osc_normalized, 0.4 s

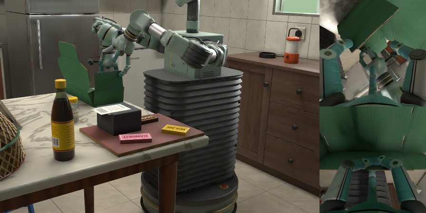R 472 -29 54, 1 1 -100, -46 -89 -1, 0, tips 0 -6 142, 6 1 141, -9 4 141. L 502 80 172, 28 -53 -81, 95 4 30, 90, tips 0 53 147, 50 -29 147, -42 -24 147. Base. Camera 1194 1570 453, -51 -81 -27, -85 53 2

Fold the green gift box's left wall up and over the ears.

[0.001, 0.000, 0.000, 0.000, 0.000, 0.000, 0.85, 0.000, 0.000, 0.000, 0.000, 0.000, 0.000, 0.000, 0.000, 0.000, -0.033, 0.435, -0.109, -0.083, -0.037, 0.012, -0.30, 0.000, 0.060, 0.003, 0.072, -0.044, 0.004, -0.104, -0.064, 0.013, 0.000, 0.000, 0.001]
